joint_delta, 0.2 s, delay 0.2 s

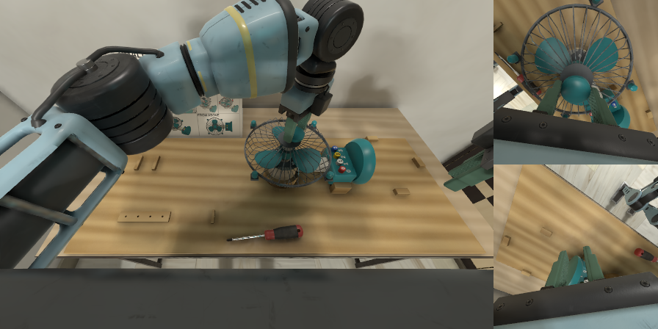R joints 112 84 -66 126 -81 103 -2, 374 -401 229, 1 0 -100, -70 71 -1, 26. L joints 122 -11 -81 60 88 -99 -63, 517 -118 213, 0 0 -100, 71 -70 -1, 47. Torso joints 367. Base. Head 0 55. Camera 201 0 518, 58 0 -82, 0 -100 0

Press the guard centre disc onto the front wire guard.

L496507498499496503491490 B500500500
